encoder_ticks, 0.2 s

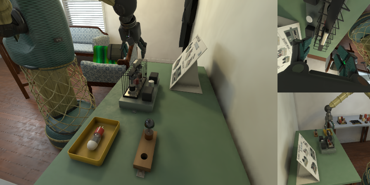R joints 132 6 28 83 5 -55 83, 804 59 245, -16 45 -88, -94 -34 0, 80. Torso joints 576. Camera 1201 -476 440, -48 69 -54, 82 57 0
3547,2115,2369,2998,2102,1419,2996,80,576

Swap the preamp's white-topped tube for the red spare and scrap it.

3586,2130,2370,3019,2101,1398,3005,80,576
